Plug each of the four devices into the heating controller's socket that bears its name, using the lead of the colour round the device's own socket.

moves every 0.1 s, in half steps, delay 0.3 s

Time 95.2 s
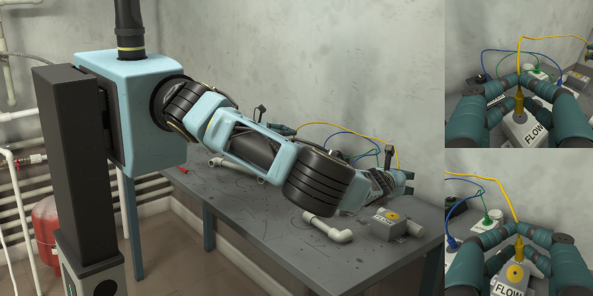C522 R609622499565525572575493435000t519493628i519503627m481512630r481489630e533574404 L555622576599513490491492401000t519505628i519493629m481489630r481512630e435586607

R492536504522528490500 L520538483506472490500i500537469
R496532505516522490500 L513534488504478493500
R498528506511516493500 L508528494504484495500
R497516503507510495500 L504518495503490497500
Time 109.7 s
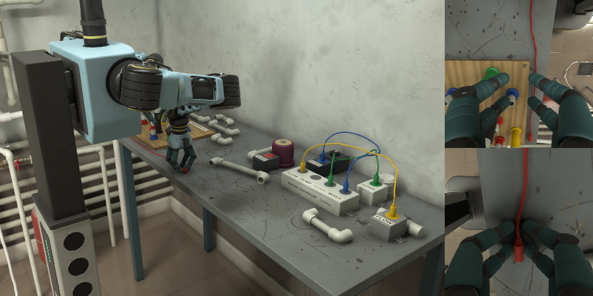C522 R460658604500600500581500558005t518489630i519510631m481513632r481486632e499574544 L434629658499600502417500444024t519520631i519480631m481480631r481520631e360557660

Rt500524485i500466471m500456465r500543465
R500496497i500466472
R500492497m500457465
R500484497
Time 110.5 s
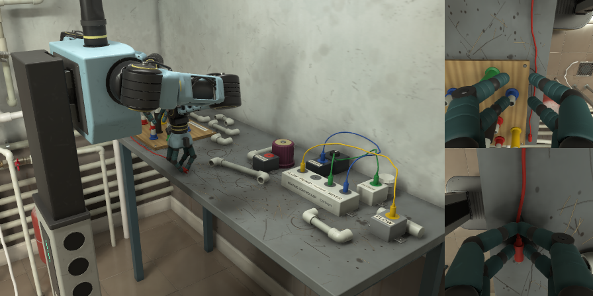C522 R461656604500600500581500558000t518494627i519504627m481512631r481488631e499573544 L434629658499600502417500444024t519520631i519480631m481480631r481520631e360557660

R498446499
R497460497
R500476497
hold
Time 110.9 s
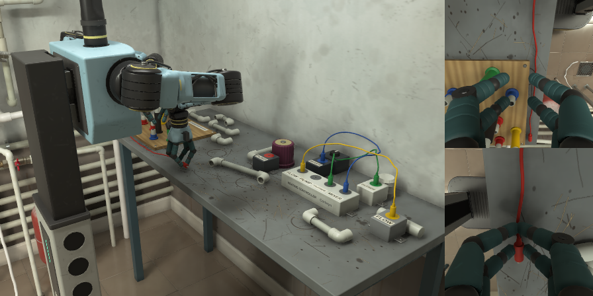C522 R461650604500600500581500558000t518494627i519504627m481512631r481488631e501569543 L434629658499600502417500444024t519520631i519480631m481480631r481520631e360557660

R500496497
hold
hold
R509498484 L501498493
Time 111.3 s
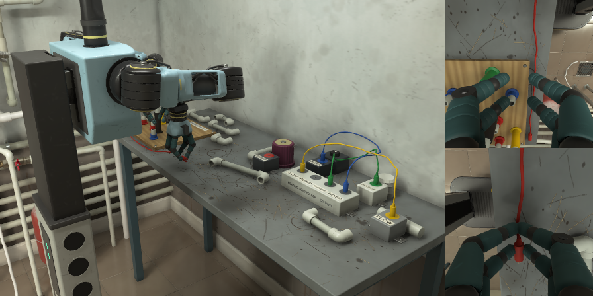C522 R461646605500600500581500558000t518494627i519504627m481512631r481488631e501568543 L434629658499600502417500444024t519520631i519480631m481480631r481520631e360557660

R519498469 L502500486
R534500448 L505500475
R543500431 L507502467
R555500413 L511504459500498500500
R564500400 L513508454
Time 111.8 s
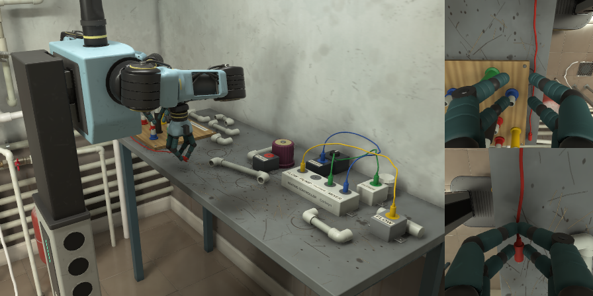C522 R463646601500600500581500558000t518494627i519504627m481512631r481488631e504567540 L434629657499600502417500444024t519520631i519480631m481480631r481520631e360557660

R571498392 L513512451
R575498390 L514516449498498499500
R575500390 L513518451498496499500
R578500390 L513520451
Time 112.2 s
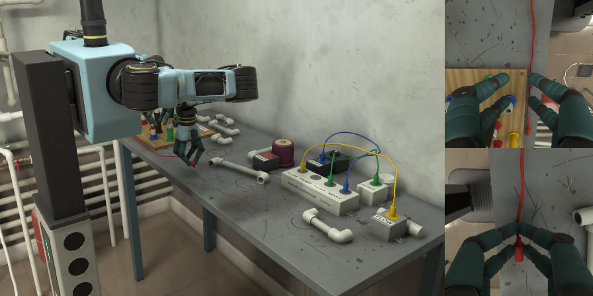C522 R473646586500600501581500558000t518494627i519504627m481512631r481488631e513565526 L436631650499600502417500444024t519520631i519480631m481480631r481520631e364556661

R579500391498498499500 L513524451498496499500e536508510
R581500393 L512526452e538514508
R582498394498496499500 L511528457e532518509
R584500395 L509528458498498499500e535512506
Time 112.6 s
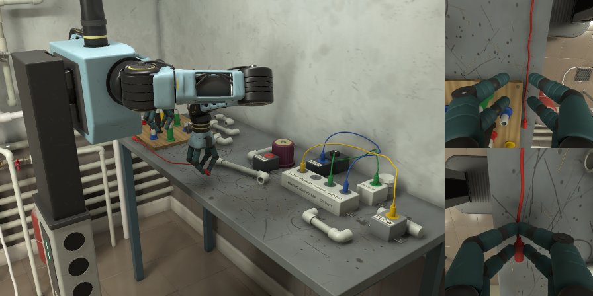C522 R484646571500600501581500558000t518494627i519504627m481512631r481488631e519562506 L438634643499600501418500442024t519520631i519480631m481480631r481520631e369555663

R587500398497496500500 L508530462498496499500
R588500402 L507530467
R589500408498496499500 L506530474
R584500417 L505528478
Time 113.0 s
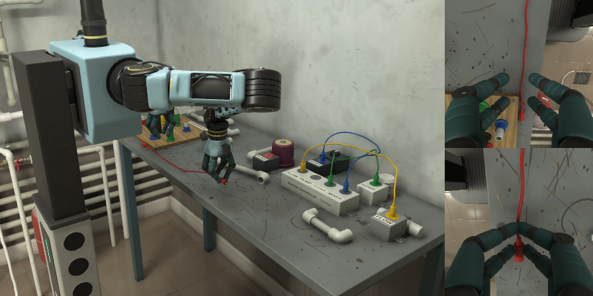C522 R499646552500600501580500560000t518494627i519504627m481512631r481488631e518559485 L440639636499600501419500441024t519520631i519480631m481480631r481520631e375557664

R576500428 L503526484500498500500
R565498442 L501522490
R550498456 L498516496
R536498470 L498512499
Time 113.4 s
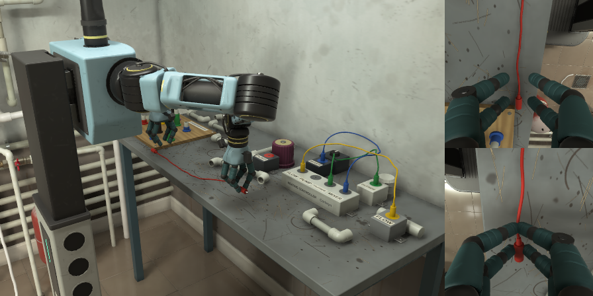C522 R512646540500600501579500561000t518494627i519504627m481512631r481488631e513559469 L442643632500600500420500440024t519520631i519480631m481480631r481520631e380559664

R521500481 L498506499
hold
hold
R498498499
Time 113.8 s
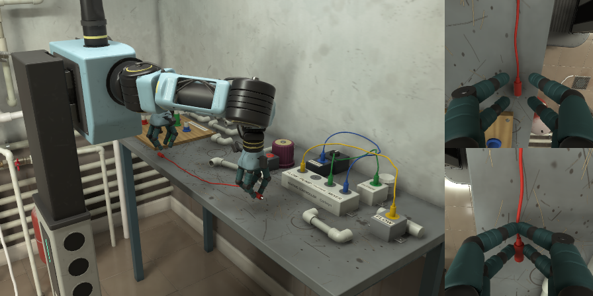C522 R521646533500600501579500561000t518494627i519504627m481512631r481488631e511559464 L442646632499600500420500440024t519520631i519480631m481480631r481520631e381559665

hold
hold
hold
hold
R497498500e505494507 L497500500
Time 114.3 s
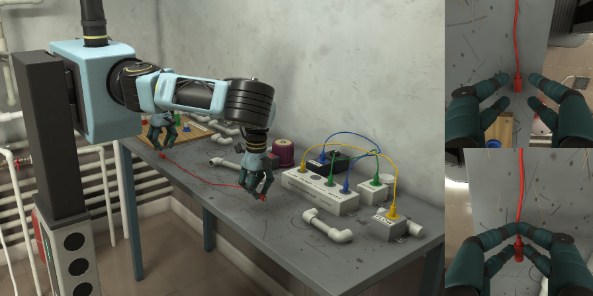C522 R521646532500600500579500561000t518494627i519504627m481512631r481488631e510559463 L442646632499600500420500440024t519520631i519480631m481480631r481520631e381560665

R496498502
hold
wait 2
R498500499
hold
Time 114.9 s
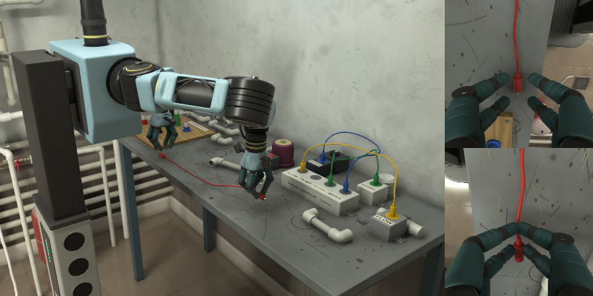C522 R521646533500600500579500561000t518494627i519504627m481512631r481488631e511558464 L442647632499600500420500440024t519520631i519480631m481480631r481520631e381559664

L500502497
L504506495
L506514492500498497500
L506524492
L505534494
L502540494
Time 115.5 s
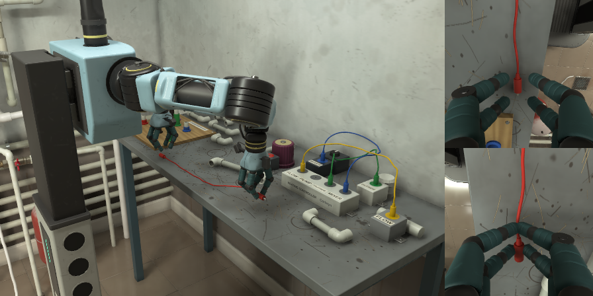C522 R521646533500600500579500561000t518494627i519504627m481512631r481488631e511558464 L443648631500600500421500439024t519520631i519480631m481480631r481520631e382560665

L500540497500498500500
L498536499
L498528499
L498518499
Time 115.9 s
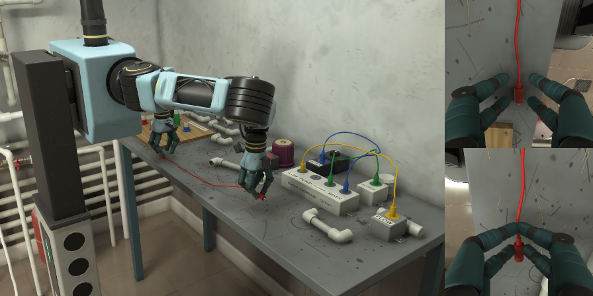C522 R521646533500600500579500561000t518494627i519504627m481512631r481488631e511558464 L443654630500600500421500438024t519520631i519480631m481480631r481520631e385562665

L498510499
hold
hold
hold
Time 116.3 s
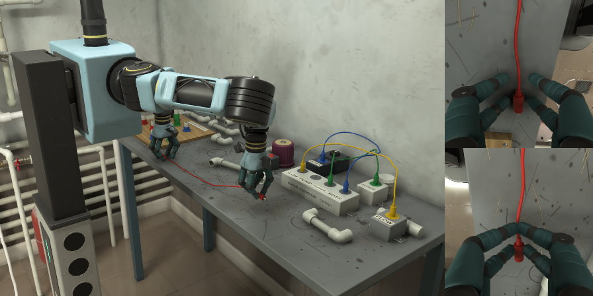C522 R521646533500600500579500561000t518494627i519504627m481512631r481488631e511558464 L443658630500600500421500438024t519520631i519480631m481480631r481520631e387563664

Lt500495500i500505500m500509500r500495500
hold
Lt500495500i500505500m500504500r500495500
Lt500495500i500505500m500504500r500495500
Lt500499500i500501500m500501500r500499500
Lt500489495i500518492m500519492r500482492
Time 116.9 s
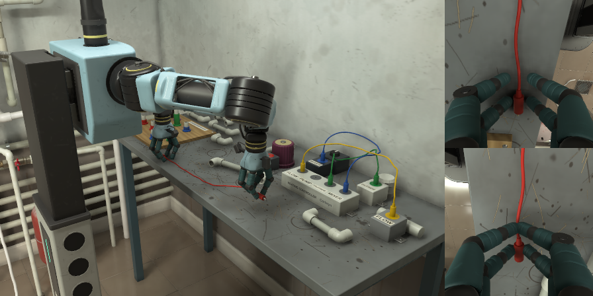C522 R521646533500600500579500561000t518494627i519504627m481512631r481488631e511558464 L443658630500600500421500438015t519515631i519484631m481486631r481516631e387564664

Lt500479488i500533480m500534479r500466480
Lt500475484i500537473m500539471r500460472
Lt500480489i500529480m500536475r500463476
Lt500482490i500526482m500534477r500465477
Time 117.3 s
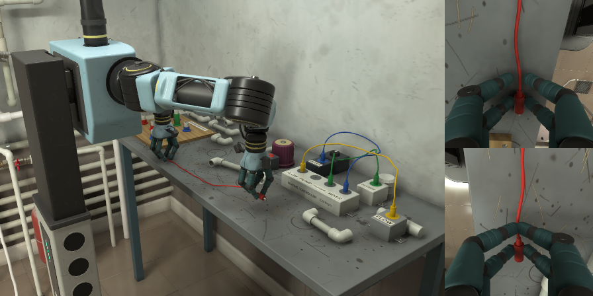C522 R521646533500600500579500561000t518494627i519504627m481512631r481488631e511558464 L443658630500600500421500438000t519509629i519493629m481488631r481514631e387564664

Lt500478486i500531475m500540469r500459469
Lt500477485i500532473m500541467r500458467
Li500533473
L498496499r500457467
L498490499
L498482499m500541466
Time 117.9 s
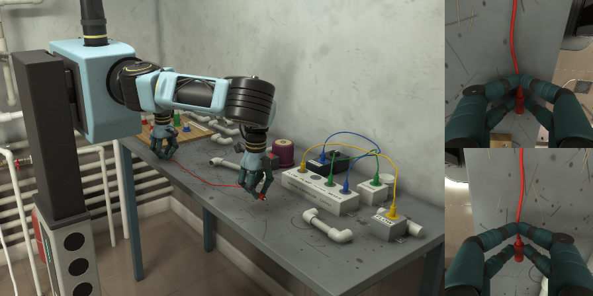C522 R521646533500600500579500561000t518494627i519504627m481512631r481488631e511558464 L443658630500600500421500438000t518506628i519496627m481490630r481513630e387564664

L497472500
L497462500
L498454499
L498446499
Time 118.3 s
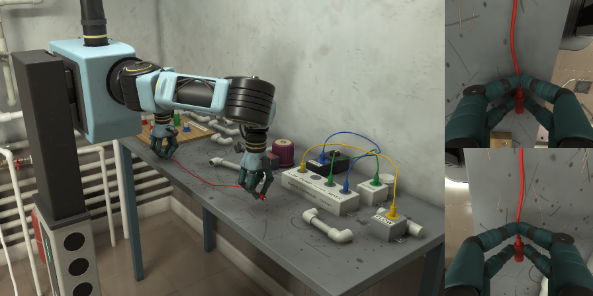C522 R521646533500600500579500561000t518494627i519504627m481512631r481488631e511558464 L443656630500600500421500438000t518506628i519496627m481489630r481513631e386563664

L498452499
L498468499
hold
hold
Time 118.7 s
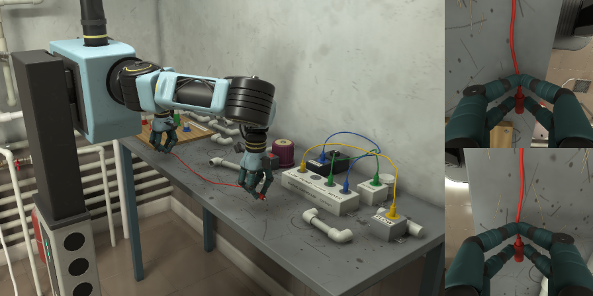C522 R521646533500600500579500561000t518494627i519504627m481512631r481488631e511558464 L443648630500600500421500438000t518506628i519496627m481489630r481513631e382560665

hold
hold
R500484500 L504484495497500497500
R502470501502502501500 L511466491494498495500
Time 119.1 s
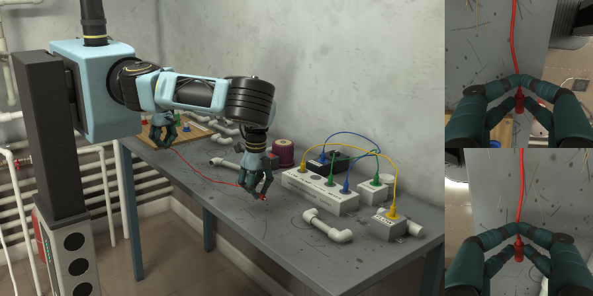C522 R521646533500600500579500561000t518494627i519504627m481512631r481488631e511558464 L443646630500600500421500438000t518506628i519496627m481489630r481513631e382560665

R508450506506506502500 L526444488491496489500
R512438510510510503500 L540428490485492484500
R524428515515514504500e489492488 L558422494477490478500e483478499
R533430520516518506500e490488487 L569422499471486473500
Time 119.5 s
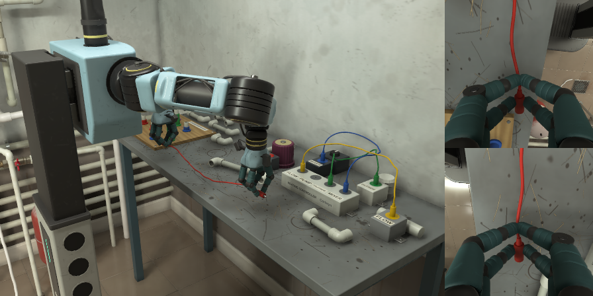C522 R521642533500600501580500560000t518494627i519504627m481512631r481488631e510557463 L445641629503600497422501437000t518506628i519496627m481489630r481513631e381559664

R542436522519522506500e492488488 L577432505468484470500
R546442526520524507500 L577442511468482467500
R549450526523524507500 L578450514468482467500
R550456524523524507500 L575458517468482467500
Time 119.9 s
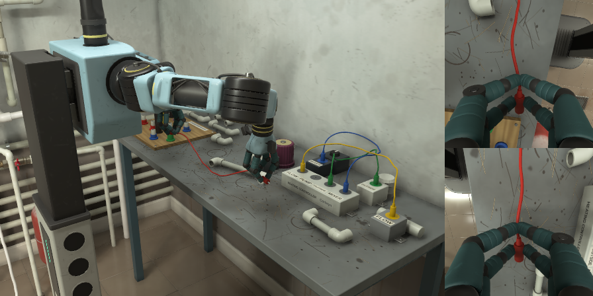C522 R526631536497599510585497553000t518494627i519504627m481512631r481488631e508555460 L456629628516597484427501432000t518506628i519496627m481489630r481513631e378556664

R552464523525524505500 L575464517468482467500
R553468524527524505500 L575470517468480467500
R555472525529524503500 L574474515469480466500
R555474525531526503500 L574480515469478466500
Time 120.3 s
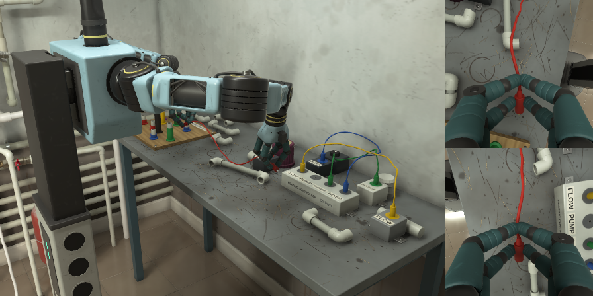C522 R536623542496597525592494538000t518494627i519504627m481512631r481488631e508554459 L471621631538587468435500424000t518506628i519496627m481489630r481513630e377556664

R555478525531526503500 L573482512469476466500
R555480525534526503500 L574486508470476467500
R556484524537528500500 L576490504472474468500
R556488524538528498500 L575494501473474467500e533522502
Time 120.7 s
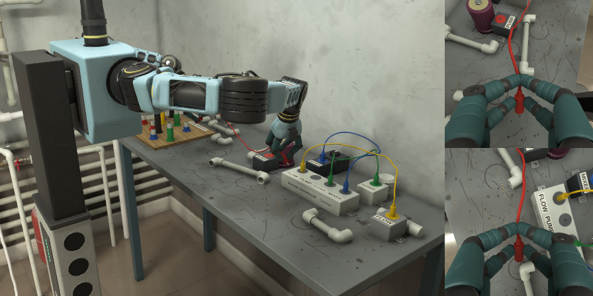C522 R544619546497592539596492525000t518494627i519504627m481512631r481488631e507555459 L482617633554574460443497418000t518506628i519496627m481489630r481513630e378559664

R554490523538530498500e497508495 L573498494475472468500e534528500
R552494523539530497500e498508496 L570502491477472468500e535532499
R547496522541530495500 L567504486481470470500e537534497
R543500521541530495500 L564510481482470472500e541536495
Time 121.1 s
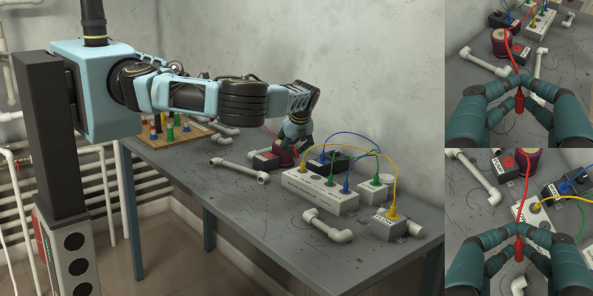C522 R553617550504582557599489508000t518494627i519504627m481512631r481488631e507557458 L495616633572556458454493411000t518506628i519496627m481489630r481513630e382563664

R540504518539532494500 L560512475484472473500
R535506517538532493500 L557516473485472471500
R527510515536532491500 L556518468488474471500e556540487
R522512514536534489500 L553520466491472474500e561538484
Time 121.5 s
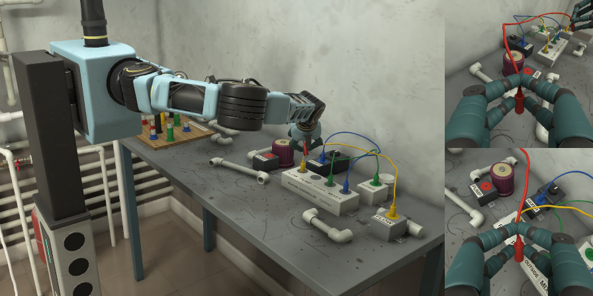C522 R562617555519566573598487486000t518494627i519504627m481512631r481488631e506559457 L508616631587537467469489406000t518506628i519496627m481489630r481513630e389568664

R517514511536534489500 L551522462494472476500
R511516509534534487500 L549520458498470477500
R506518508534534487500 L549520452501468480500
R503520505534534487500 L550522448506464481500
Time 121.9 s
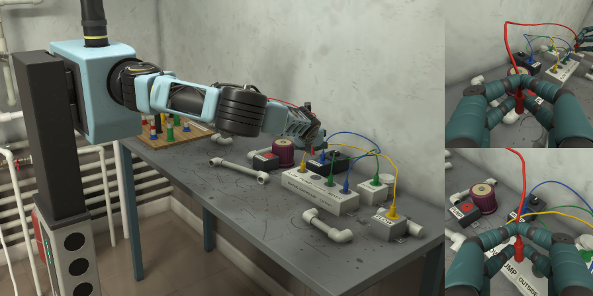C522 R567618557534551579594487468000t518494627i519504627m481512631r481488631e506561456 L517618627594524478480487403000t518506628i519496627m481489630r481513630e398574662

R502522504534534487500 L549522442509462484500
R502526501534534487500 L547524438512460486500
R500530500536532489500 L546526434513458488500
R500534500536530489500 L544530433515458489500
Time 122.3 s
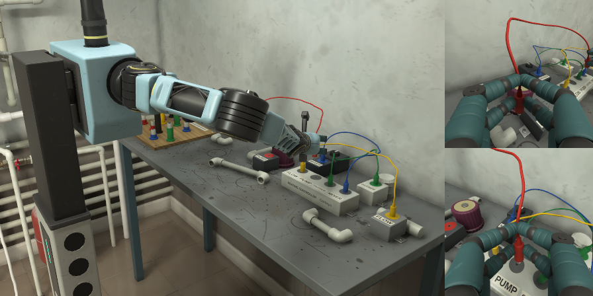C522 R569621558554530579584490446000t518494627i519504627m481512631r481488631e506564458 L527622619599512499500491400000t518506628i519496627m481489630r481513630e411580656

R500538503533526489500 L540534437515462492500
R500540506527520489500 L534536448512468495500
R502536507521516491500 L524534463508474496500
R501528508514510493500 L515530476505482497500
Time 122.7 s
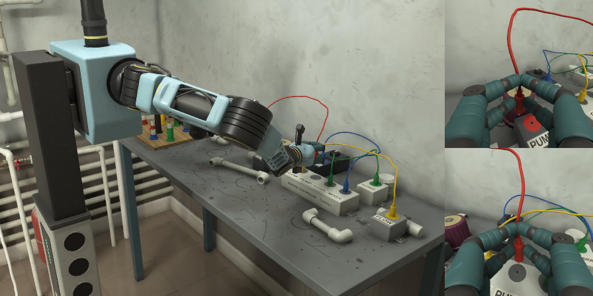C522 R570626558566514573574496433000t518494627i519504627m481512631r481488631e509571463 L534626611598506520520497402000t518506628i519496627m481489630r481513630e425589643

R498516506510506495500 L507520485
R497508503
R497502500501502498500
hold
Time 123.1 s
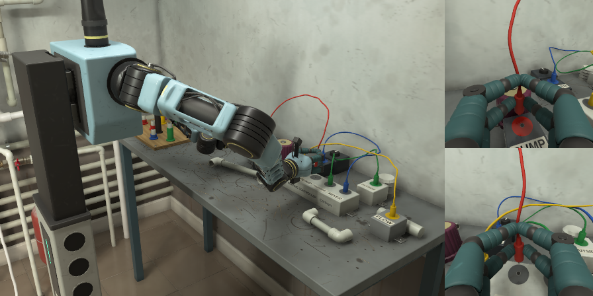C522 R570631559572504570570500428000t518494627i519504627m481512631r481488631e511576469 L538631606595504531531501405000t518506628i519496627m481489630r481513630e431595632

R497498500
hold
hold
hold
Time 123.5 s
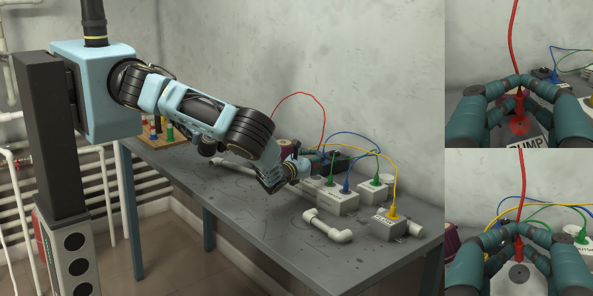C522 R571632559572503569569500428000t518494627i519504627m481512631r481488631e511577469 L538632606595504532532501405000t518506628i519496627m481489630r481513630e432595631

hold
hold
hold
hold
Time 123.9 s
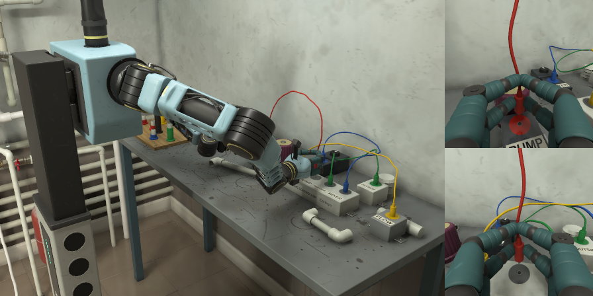C522 R571632559572503569569500428000t518494627i519504627m481512631r481488631e511577469 L538632606595504532532501405000t518506628i519496627m481489630r481513630e432595631

hold
hold
hold
hold
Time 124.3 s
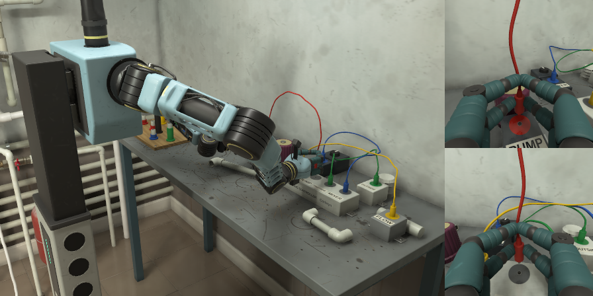C522 R571632559572503569569500428000t518494627i519504627m481512631r481488631e511577469 L538632606595504532532501405000t518506628i519496627m481489630r481513630e432595631

hold
hold
hold
hold
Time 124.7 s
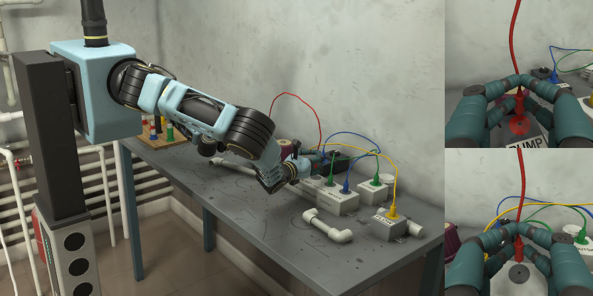C522 R571632559572503569569500428000t518494627i519504627m481512631r481488631e511577469 L538632606595504532532501405000t518506628i519496627m481489630r481513630e432595631

hold
hold
hold
R497500500 L497500500
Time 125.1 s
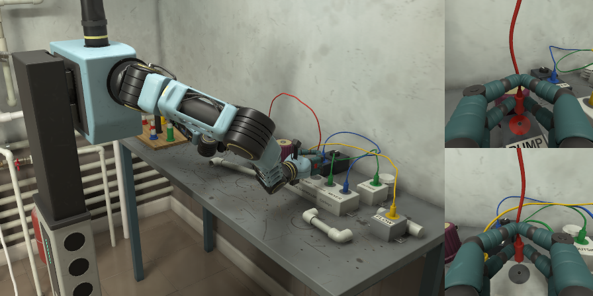C522 R571632559572503569569500428000t518494627i519504627m481512631r481488631e511577469 L538632606595504532532501405000t518506628i519496627m481489630r481513630e432595631

R497508500 L496510499
R494518500 L497520497
R496526499 L496528499
R496528499 L497532500
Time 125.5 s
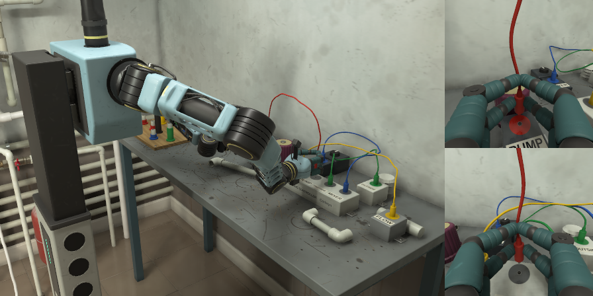C522 R571633559572503569569500428000t518494627i519504627m481512631r481488631e511577470 L538633606595504532532501405000t518506628i519496627m481489630r481513630e432595631

R497528500 L497532500
R497528500 L497530500
R499526502 L497526500
R499526502 L497528500
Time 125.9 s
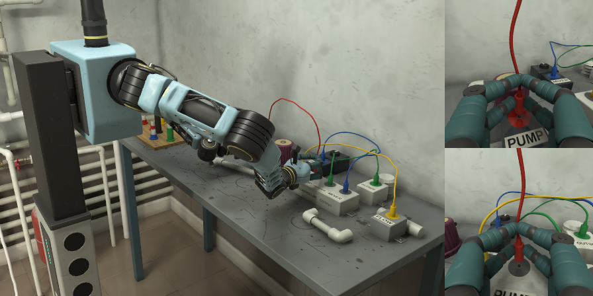C522 R570637559572503569569500428000t518494627i519504627m481512631r481488631e511580472 L538637606595503532532501405000t518506628i519496627m481489630r481513630e432598628

R500526503
R500522503
R500516503 L500516500m500542466
R500518503 L500520500
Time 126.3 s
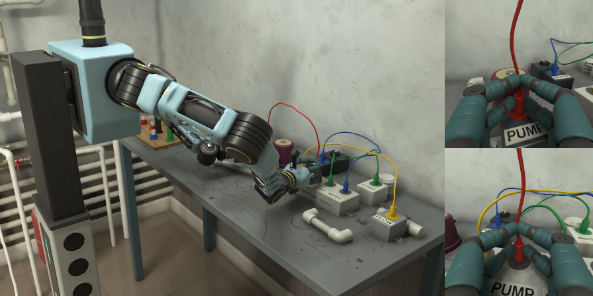C522 R570640559572502569569500428000t518494627i519504627m481512631r481488631e511582474 L538639606595502532532501405000t519506628i519496627m481489630r481512630e432599626

R500520503
R500522503 L502522501
hold
L502520501499500504500
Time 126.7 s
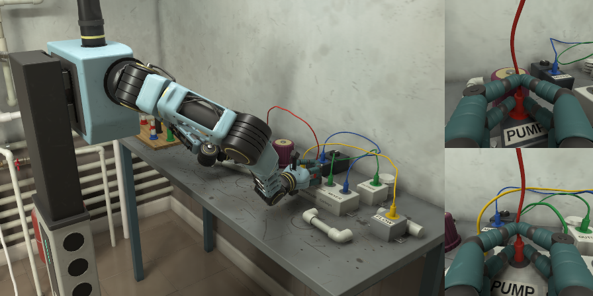C522 R570640559573501569569500427000t518494627i519504627m481512631r481489631e511583475 L538640606595502532532501405000t519506628i519496627m481489630r481512630e432599625

hold
L502520501
hold
hold
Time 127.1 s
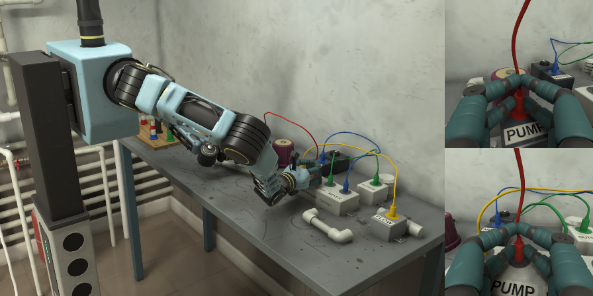C522 R570640559573501569569499427000t518494627i519504627m481512631r481489631e511583475 L538640606595501532532501405000t519506628i519496627m481489630r481512630e433599625

hold
hold
hold
hold
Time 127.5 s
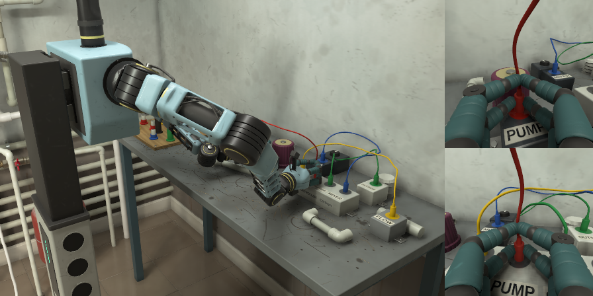C522 R570640559573501569569499427000t518494627i519504627m481512631r481489631e511583475 L538640606595501532532501405000t519506628i519496627m481489630r481512630e433599625

hold
hold
R500510503t501518489i500472479m500462473r500538473 L502510501t500481489i500527480m500537474r500463474
R500502503t501516492i500475483m500465478r500534478 L502502501t500483491i500524484m500534478r500466478
R500500503t500509496i500484490m500474485r500526486 L502500501t500490494i500516490m500525485r500474485
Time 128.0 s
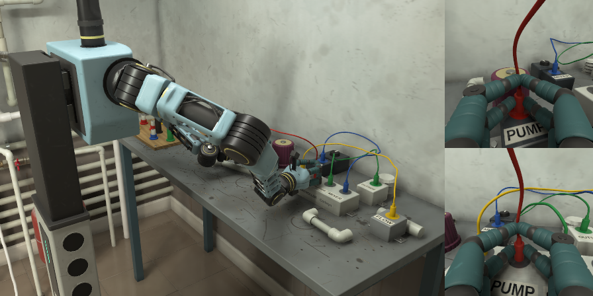C522 R570640559573501569569499427000t518494627i519504627m481512631r481489631e511583475 L538640606595501532532501405000t519507628i519496627m481489630r481512630e433599625

Rt500497501i500501500m500492496r500507496 Lt500503501i500499500m500507496r500492496
Rt500488503i500515503m500506500r500493500 Lt500512503i500485503m500493500r500506500
Rt500486503i500517503m500508500r500491500 Lt500514503i500483504m500491501r500508501
Ri500516503m500508500r500491500 Lt500510502i500482504m500491501r500508501
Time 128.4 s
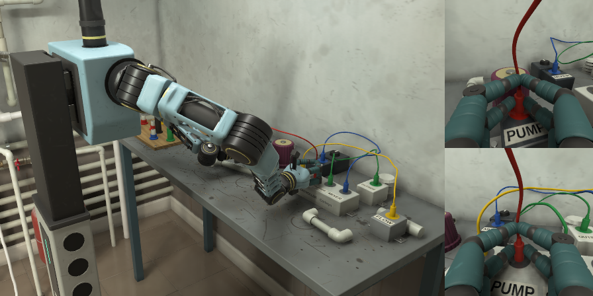C522 R570640559572503569569500428000t518492628i519505628m481513631r481487631e511582474 L538639606595503532532501405000t519508628i519495627m481488630r481513630e432599626

Rt500496501i500508502m500505500r500495501 Li500491502m500494501
Ri500502500m500502500r500499500 Li500498500m500498500r500502500
Li500501500
Ri500499500m500499500r500501500 Lm500501500r500499500
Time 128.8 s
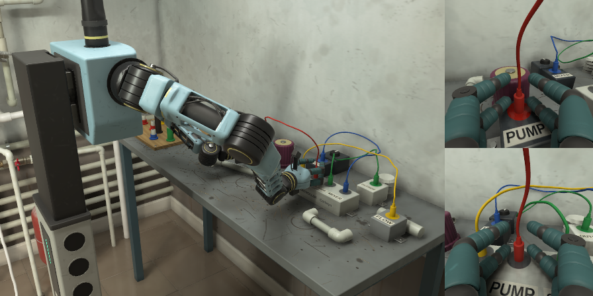C522 R571640559572503569569500428025t518480631i519521631m481521631r481479631e511582474 L538640606595504532532501405025t519520631i519478631m481479631r481521631e432599626

R496498499 L494500500
R487496491 L483496496
R474492478 L465494491
R459488462 L443488483
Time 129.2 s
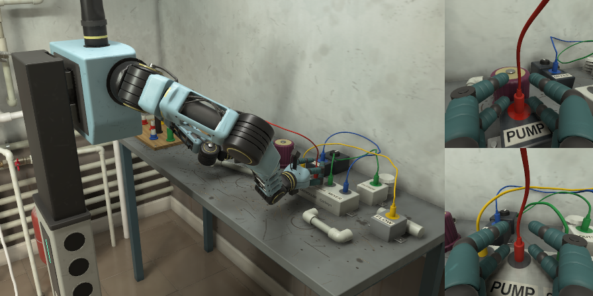C522 R570640559572503569569500428023t518480631i519520631m481520631r481480631e511582473 L538640606595504532532501405024t519520631i519480631m481480631r481520631e432599626

R446484452 L423486479
R437480441 L406480478
R434476436500500500500 L392474482500500500500
R438472437497500503500 L383468493498500506500
